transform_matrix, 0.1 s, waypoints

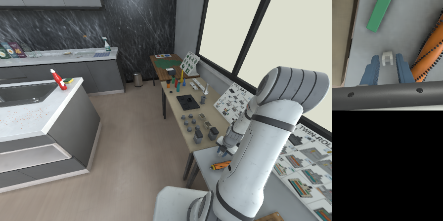R 412 -159 35, 1 0 -100, -72 -70 0, 28. Base. Camera 7 160 735, 74 9 -66, 12 -99 0
matrix: 0.697 -0.717 0.005 0.412 -0.717 -0.697 -0.002 -0.159 0.005 -0.003 -1.000 0.035; gripper: 0.028
base: 0.000 0.000 0.000

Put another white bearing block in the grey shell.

matrix: 0.698 -0.717 0.006 0.412 -0.717 -0.698 -0.002 -0.159 0.005 -0.003 -1.000 0.035; gripper: 0.019
base: 0.000 0.000 0.001
